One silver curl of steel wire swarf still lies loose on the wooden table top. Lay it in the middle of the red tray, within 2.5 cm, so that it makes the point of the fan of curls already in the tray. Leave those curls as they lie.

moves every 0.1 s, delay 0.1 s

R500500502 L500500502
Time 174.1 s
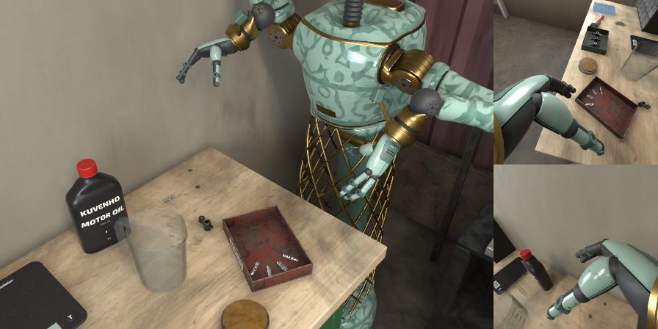C537 R469624492468563430414512550081t513490603i518589604m503590605e501570560 L547651443438567540516460590081t513510603i518411604m503411605e631628458

Rm500499500
Ri498500500m500484499
Ri496500500m500463488
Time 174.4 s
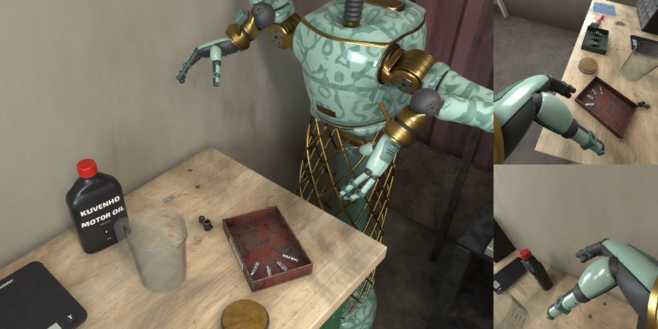C537 R469624492468563430414512550081t513490603i517589604m503585605e501570560 L547651443438567540516460590081t513510603i518411604m503411605e631628458

Ri496500500m501453468
Ri497500500m502465463
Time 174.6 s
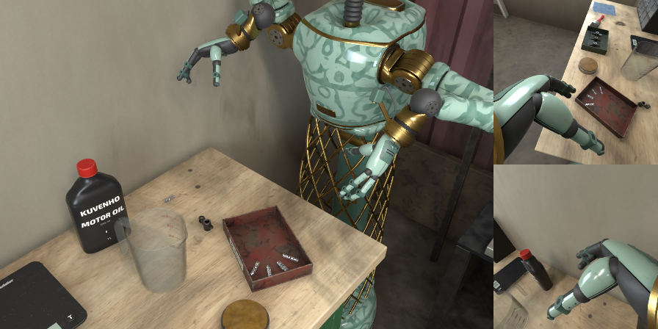C537 R469624492468563430414512550068t513490603i514589604m504552592e501570560 L547651443438567540516460590081t513510603i518411604m503411605e631628458

Rm501485473
hold
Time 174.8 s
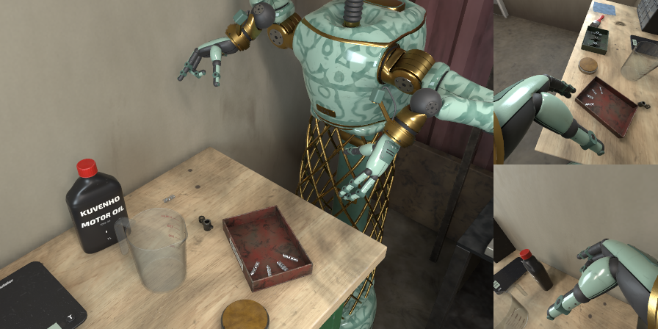C537 R469624492468563430414512550061t513490603i513589604m505537569e501570560 L547651443438567540516460590081t513510603i518411604m503411605e631628458

Rm500499494
Rt500501500
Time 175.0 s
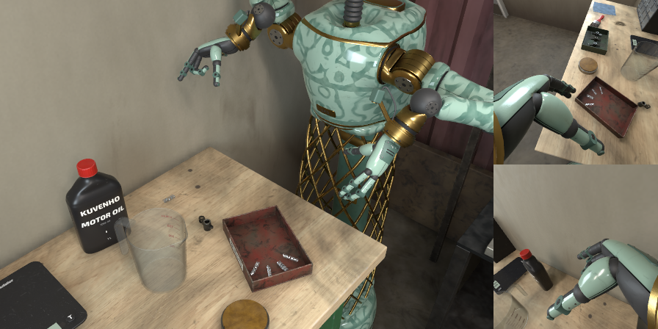C537 R469624492468563430414512550061t513489603i513589604m505537565e501570560 L547651443438567540516460590081t513510603i518411604m503411605e631628458

R501503499t500508501i500492501
R503507495t500511498i500489497e492504488
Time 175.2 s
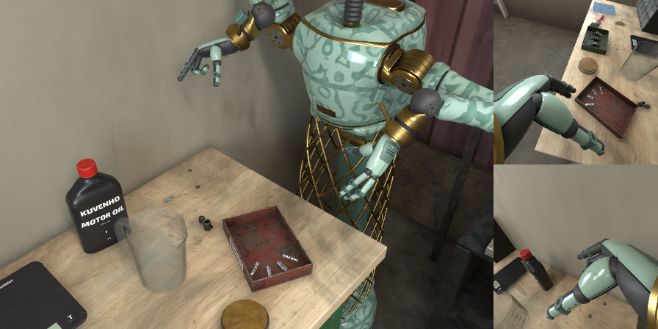C537 R470624491468563430414512550057t513492604i513586605m505536563e501570559 L547651443438567540516460590081t513510603i518411604m503411605e631628458

R505515490t500513492i500486490e485509479
R505526485t500513487i500488487e485513469
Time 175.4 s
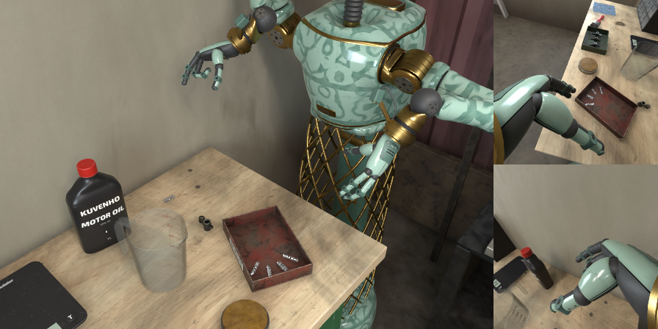C537 R471627489468563430414512550042t513501602i513575601m505536563e498572555 L547651443438567540516460590081t513510603i518411604m503411605e631628458

R503537486502501499500t500510489i500490490e490515462
R499545492505503499500t500511493i500490495
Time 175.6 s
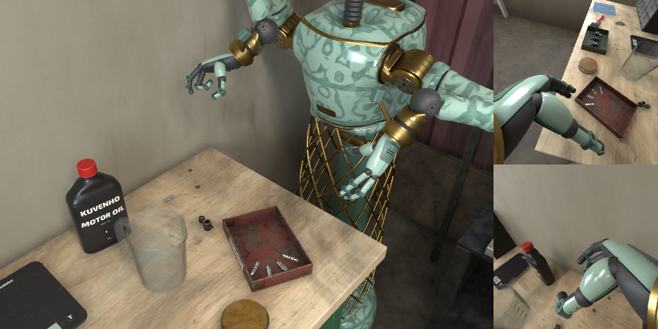C537 R471636485468565431415512551031t513509593i513568593m505536563e496575546 L547651442438567540516460590081t513510603i518411604m503411605e631628458

R495547499507505498500t500507499i500498500
R491548505509506497500t500505499i501495499m500500499e497521466
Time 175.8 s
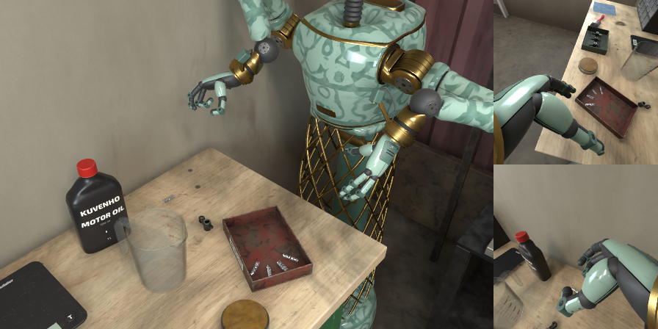C537 R470647484466569436417510555023t513514591i513564592m505536563e495579538 L547651442438567540516460590081t513510603i518411604m503411605e631628458

R488547509511507497500i500497500
R487546511512508497500t500502499
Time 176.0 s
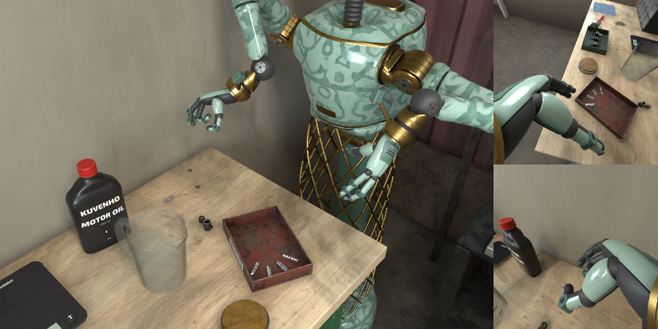C537 R468657486464574444420507560020t513516591i514562591m505536562e494584531 L547651442438567540516460590081t513510603i518411604m503411605e631628458

R485546512512508497500
R485545512512507497500i500497499
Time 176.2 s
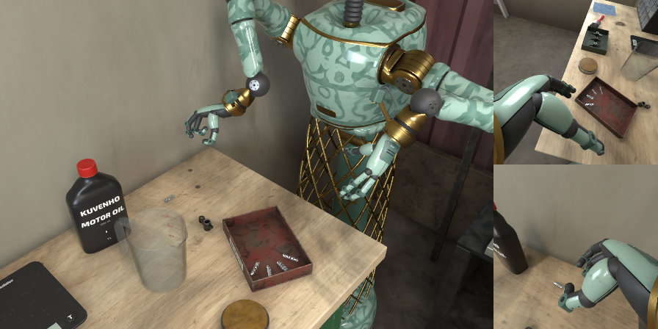C537 R464668488462580453424503565019t513517590i514561591m505536562e492591526 L547651443438567540516460590081t513510603i518411604m503411605e631628458

R486544511511507497500t501506498i502491497m500500498
R487543510509506498500t500501500i500497500m501500500
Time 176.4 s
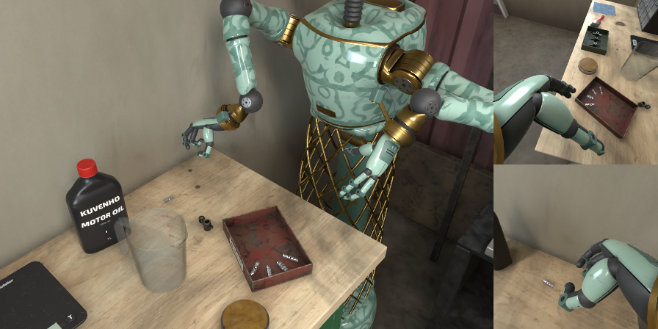C537 R461678491462585463428498569016t513519590i514558590m505536562e490599522 L547651442438567540516460590081t513510603i518411604m503411605e631628458

R489537509507505498500i499503501m500500501
R492530506505504498500
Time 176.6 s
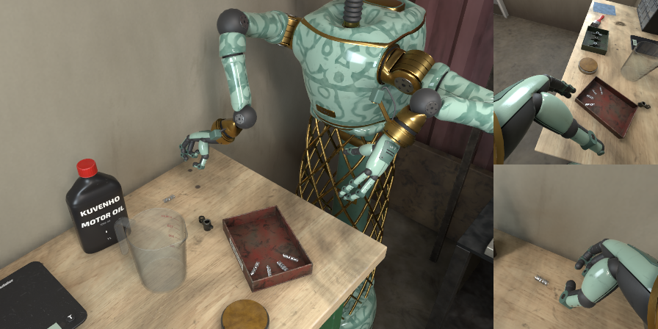C537 R458687492462587469431495572015t513520590i514557591m505536562e488606519 L547651442438567540516460590081t513510603i518411604m503411605e631628458

R495522503503502499500
R497515502502501500500
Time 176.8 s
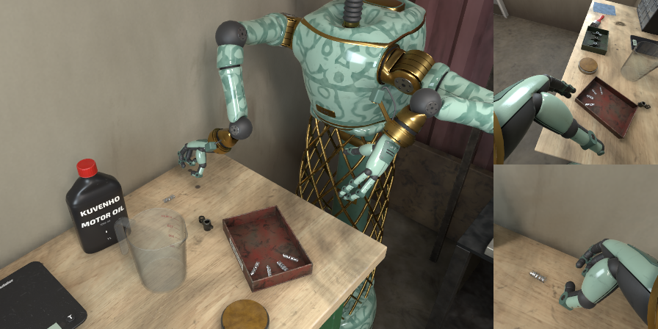C537 R457693493462588473432494573017t513519590i514560591m505536562e488611518 L547651442438567540516460590081t513510603i518411604m503411605e631629458

R499508502t501499500
hold
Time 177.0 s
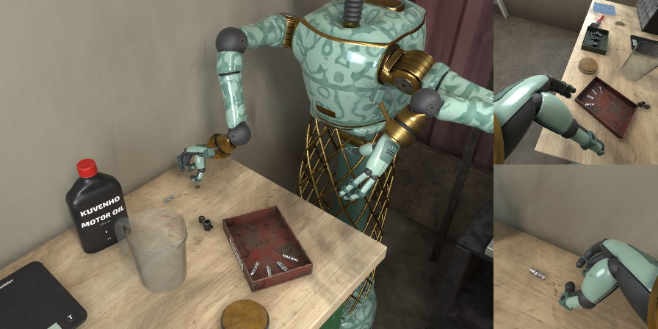C537 R456695493462589474433493574017t513519590i514560591m505536562e488614517 L547651443438567540516460590081t513510603i518411604m503411605e631629458

hold
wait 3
R499500502
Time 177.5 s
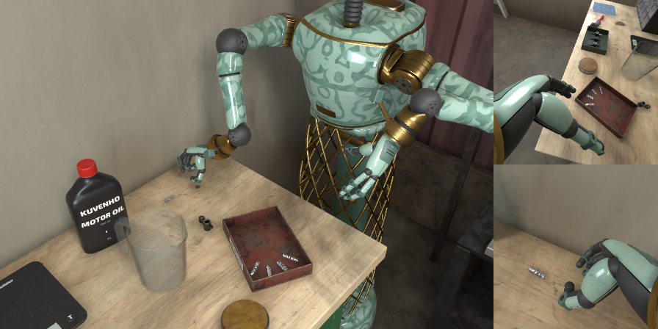C537 R456695493462589474433493574018t514518590i514560591m505536562e488613517 L547651443438567540516460590081t513510603i518411604m503411605e631628458

hold
R500499502
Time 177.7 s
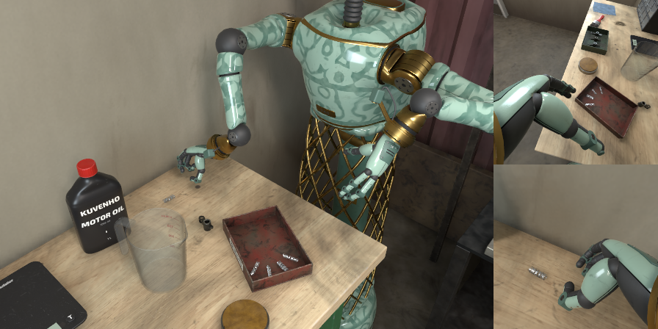C537 R456695493462589474433493574018t514518590i514560591m505536562e488614517 L547651442438567540516460590081t513510603i518411604m503411605e631628458

hold
R501500502
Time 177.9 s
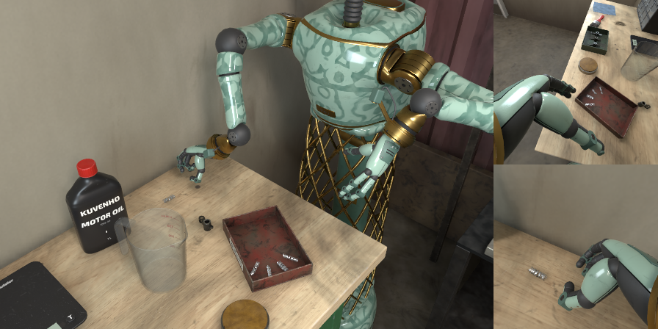C537 R456695493462589474433493574018t514518590i514560591m505536562e488613517 L547651442438567540516460590081t513510603i518411604m503411605e631628458

R500500502
R497501499
R492503495
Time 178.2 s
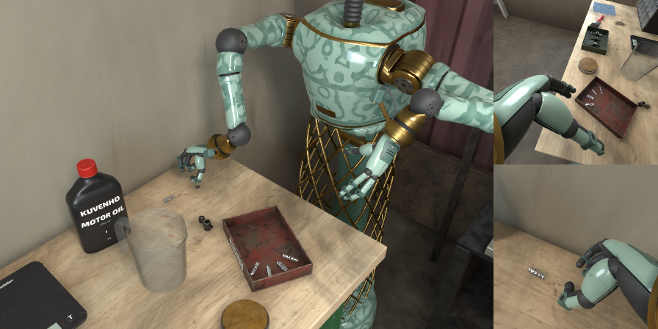C537 R456695493462589474433493573018t514518590i514560591m505536562e487614517 L547651443438567540516460590081t513510603i518411604m503411605e631628458

R487505491
R484507488
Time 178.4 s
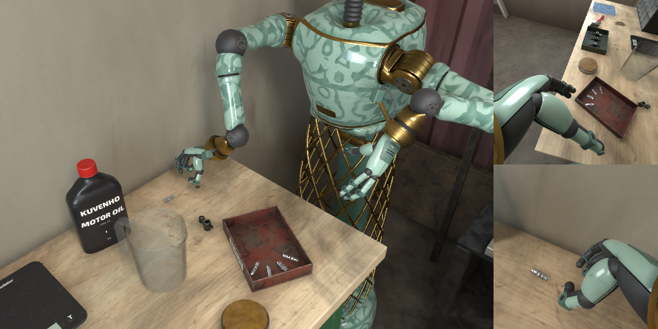C537 R454696491462589474433493574018t514518590i514560591m505536562e487616517 L547651443438567540516460590081t513510603i518411604m503411605e631628458

R483509487
R484511488
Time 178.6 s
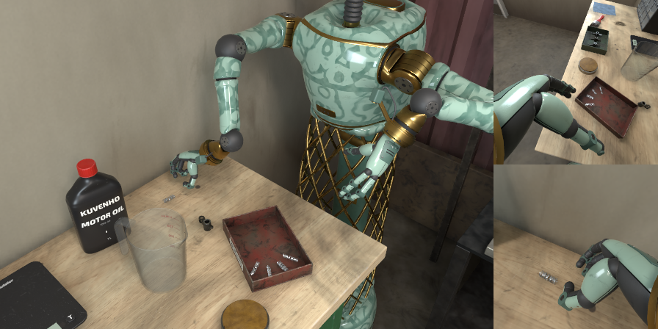C537 R450697488462589474433493574018t514518590i514560591m505536562e487621517 L547651442438567540516460590081t513510603i518411604m503411605e631628458

R489513491
R493513495499500500500 L501499502
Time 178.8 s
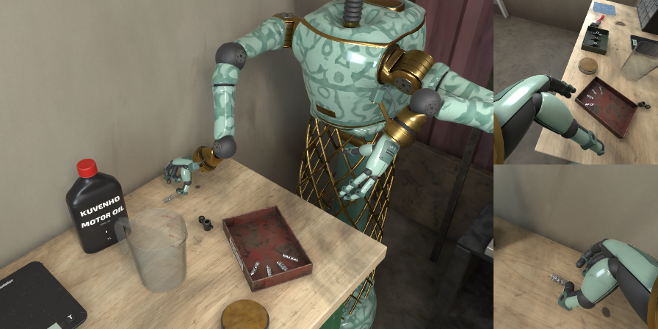C537 R446700485462589474433493574018t514518590i514560591m505536562e488626516 L547651442438567540516460590081t513510603i518411604m503411605e631629458

R497512499
R499510501
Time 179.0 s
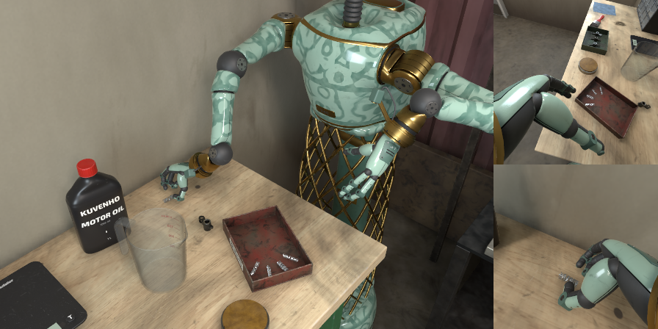C537 R445703483462589474433493574018t514518590i514560591m505536562e488629516 L547651442438567540516460590081t513510603i518411604m503411605e631629458

R500507502
R501504502
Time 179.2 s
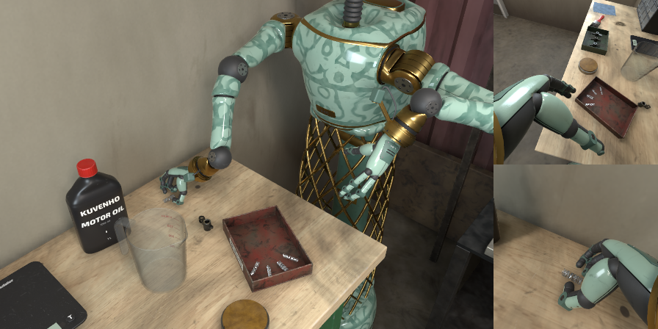C537 R445705483462589473433493574018t514518590i514560591m505536562e489631516 L547651442438567540516460590081t513510603i518411604m503411605e631629458

R501502502
hold
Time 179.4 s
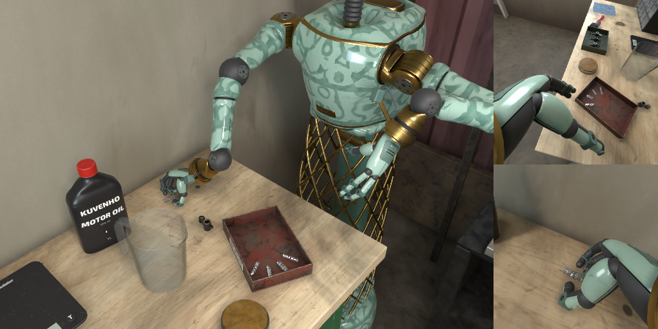C537 R445706483462589473433493574018t514518590i514560591m505536562e489632516 L547651442438567540516460590081t513510603i518411604m503411605e631629458

hold
hold
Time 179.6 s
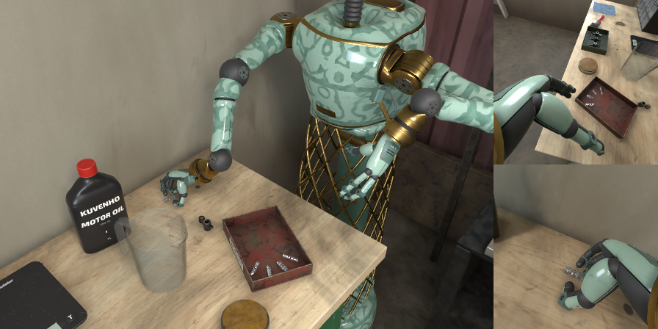C537 R445706483462589473433493574018t514518590i514560591m505536562e489632516 L547651442438567540516460590081t513510603i518411604m503411605e631629458

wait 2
R500499503
Rt499500500
hold
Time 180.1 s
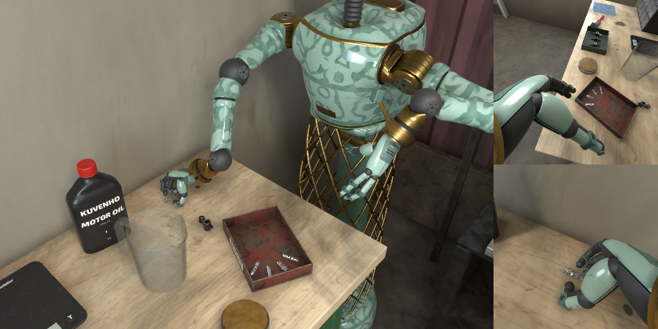C537 R445706483462589473433493574018t514518590i514560591m505536562e489632516 L547651442438567540516460590081t513510603i518411604m503411605e631629458

hold
R501501502t501505500i501495500
R501503502
Ri501495500
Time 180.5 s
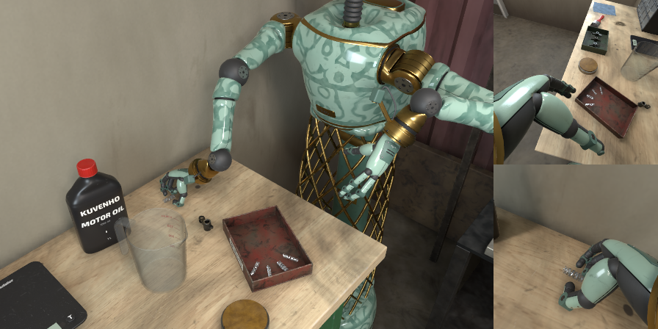C537 R445706483462589473433493574015t514520590i514558591m505536562e489632516 L547651442438567540516460590081t513510603i518411604m503411605e631629458

R500502503i501495500
Ri500495500
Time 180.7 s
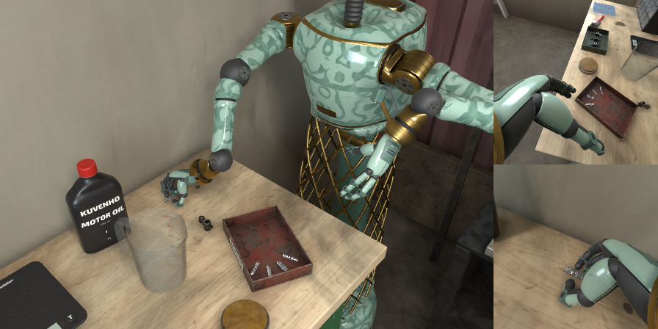C537 R446707483462588473433493574011t515522590i515555591m505536562e489633516 L547651442438567540516460590081t513510603i518411604m503411605e631628458

Rt499502500i500495500
Rt499503500i500495500
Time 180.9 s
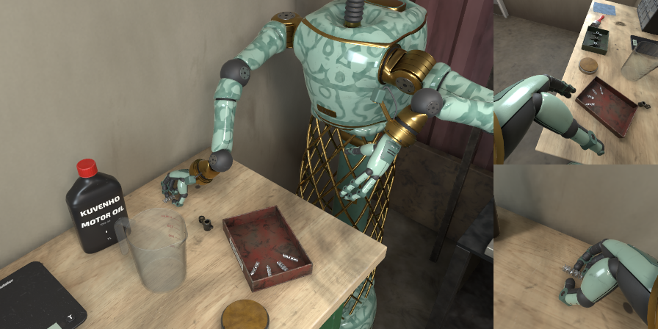C537 R445707483462589473433494574009t515523590i515552592m505536562e489633516 L547651442438567540516460590081t513510603i518411604m503411605e631628458

Rt499504501i500495500
Rt499504501i500495500
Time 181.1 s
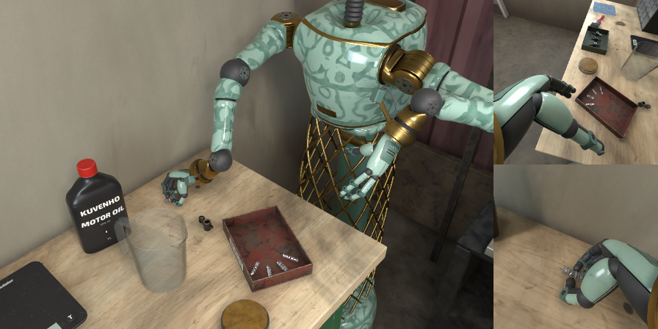C537 R445707483462589473433494574006t515524590i515550592m505536562e489633516 L547651442438567540516460590081t513510603i518411604m503411605e631628458

Rt499504501i501495500
Rt499500500i500499499
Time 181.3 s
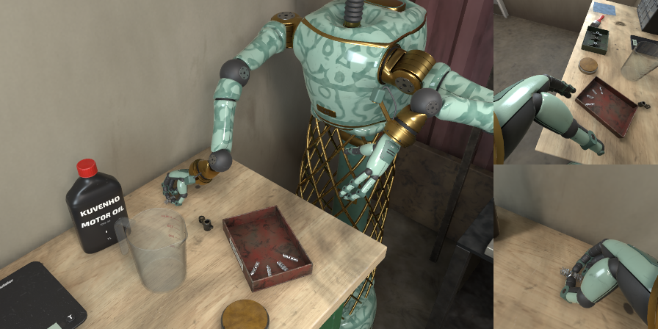C537 R445707483462589473433494574003t516526590i515547592m505536562e489633516 L547651442438567540516460590081t513510603i518411604m503411605e631628458

Rt499501499i500498498
Rt499502498i500497497m500500498
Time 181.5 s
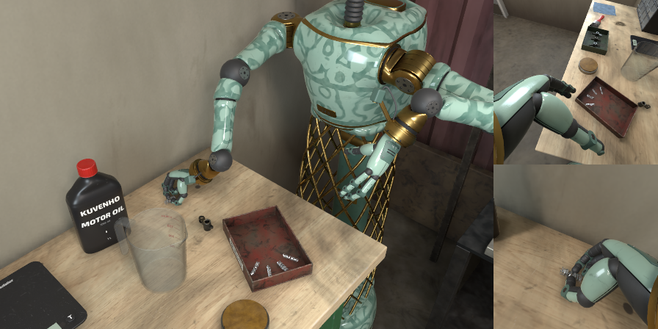C537 R445707483462589473433494574003t516526590i515547592m505536562e489633516 L547651442438567540516460590081t513510603i518411604m503411605e631628458

Rm500500497
Rt500503499i501496499
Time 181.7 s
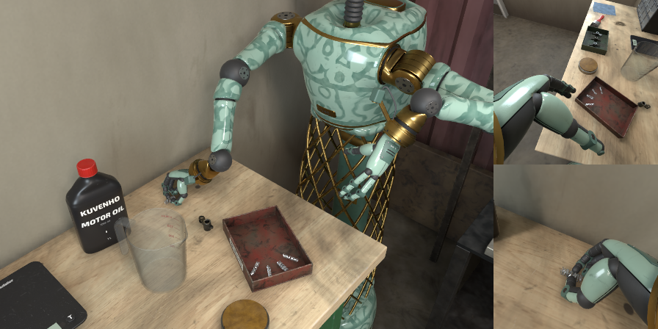C537 R445707483462589473433494574002t516527589i516546591m505536561e489633516 L547651442438567540516460590081t513510603i518411604m503411605e631628458

Rm500500497
hold
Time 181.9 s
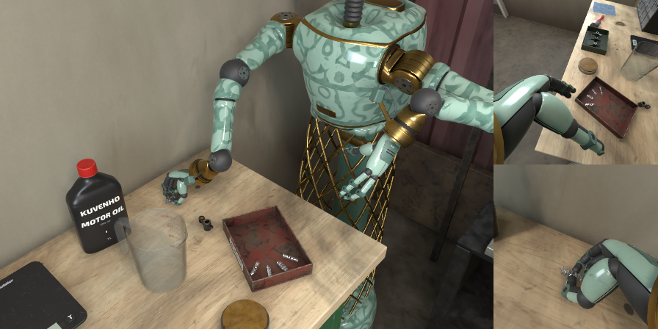C537 R445707484462589473433493574002t516527589i516546591m505536559e489633516 L547651443438567540516460590081t513510603i518411604m503411605e631628458

R501496502m500500498
R502490501
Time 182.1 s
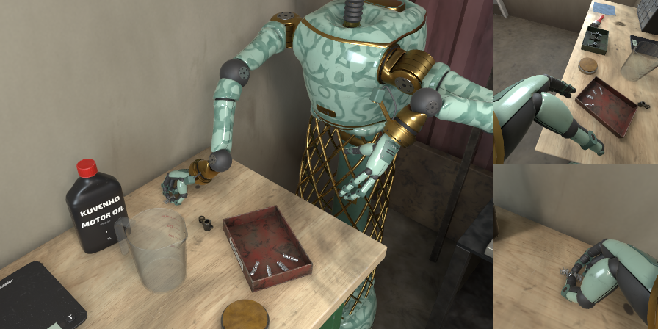C537 R445706484462589473433493574002t516527590i516546591m505536558e489632516 L547651443438567540516460590081t513510603i518411604m503411605e631628458

R507482497t499504499i500496498m500501498
R514476493500497500500i500497499
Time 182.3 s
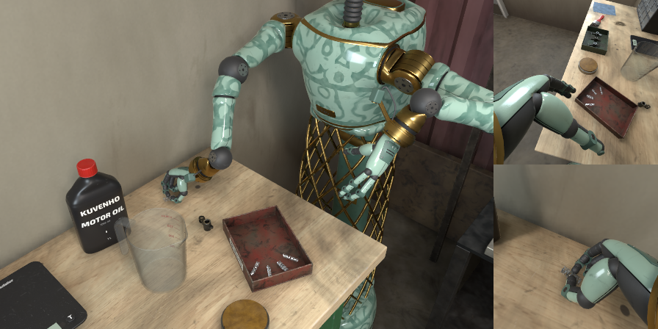C537 R446703483462589473433493574002t515527590i516545591m505537557e489628516 L547651442438567540516460590081t513510603i518411604m503411605e631628458

R522476487500492500500t500503499
R528478483500487500500
